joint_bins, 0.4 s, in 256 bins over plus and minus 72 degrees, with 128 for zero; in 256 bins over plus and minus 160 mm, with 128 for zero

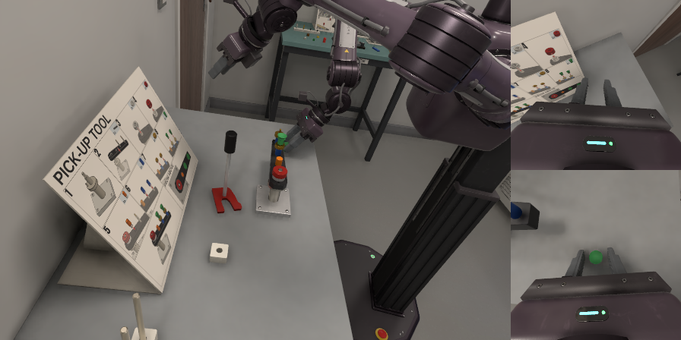R joints 101 15 -126 118 -50 -41 -11, 448 -11 27, 56 16 -81, 28 -96 0, 42. L joints 114 41 -102 93 -62 -2 -56, 650 142 282, 57 -21 -79, -35 -94 0, 30. Torso joints 740. Base. Camera 458 871 584, 7 -78 -62, -97 -20 14

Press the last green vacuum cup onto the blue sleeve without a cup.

127 128 127 127 130 127 126 98 128 128 128 128 128 128 128 69 128 128 128 128
